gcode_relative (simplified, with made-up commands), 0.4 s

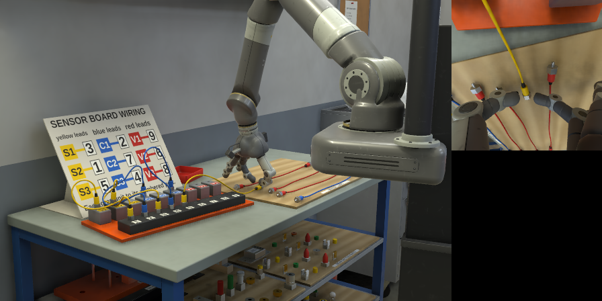R 455 -323 33, -10 -23 -97, 88 -48 3, 24, tips 0 -25 158, 30 125 157, 0 23 160, -30 125 157. Base. Camera -159 1385 506, 38 -90 -20, -92 -39 1

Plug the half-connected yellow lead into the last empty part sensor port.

G91 G1 X3.4 Y-1.8 Z-20.3 A-0.2 B0.3 C0.4 S23.9
